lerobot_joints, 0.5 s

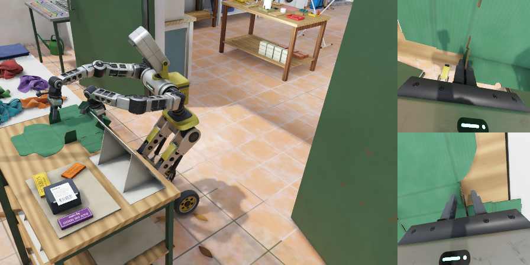R joints 103 11 -115 35 -68 75 16, 663 -165 50, 24 2 -97, 10 -99 0, 34. L joints 106 19 -99 81 -65 93 67, 447 57 62, -19 -2 -98, 10 -99 0, 2. Torso joints 259. Base. Camera 919 1727 1114, -47 -69 -55, -84 54 6
{"right_j1.pos": 103.3, "right_j2.pos": 10.6, "right_j3.pos": -114.7, "right_j4.pos": 35.4, "right_j5.pos": -68.3, "right_j6.pos": 75.2, "right_j7.pos": 16.1, "right_grip.pos": 31, "left_j1.pos": 106.0, "left_j2.pos": 19.3, "left_j3.pos": -99.3, "left_j4.pos": 81.3, "left_j5.pos": -64.7, "left_j6.pos": 93.0, "left_j7.pos": 66.7, "left_grip.pos": 2, "t1.pos": 258.8, "forward.pos": 0.0, "left.pos": 0.0, "turn_left.pos": 0.0}

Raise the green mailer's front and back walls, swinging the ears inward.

{"right_j1.pos": 103.3, "right_j2.pos": 10.5, "right_j3.pos": -114.7, "right_j4.pos": 35.3, "right_j5.pos": -68.3, "right_j6.pos": 75.2, "right_j7.pos": 16.1, "right_grip.pos": 31, "left_j1.pos": 98.1, "left_j2.pos": 7.9, "left_j3.pos": -99.0, "left_j4.pos": 49.6, "left_j5.pos": -54.9, "left_j6.pos": 110.6, "left_j7.pos": 51.1, "left_grip.pos": 0, "t1.pos": 258.8, "forward.pos": 0.0, "left.pos": 0.0, "turn_left.pos": 0.0}
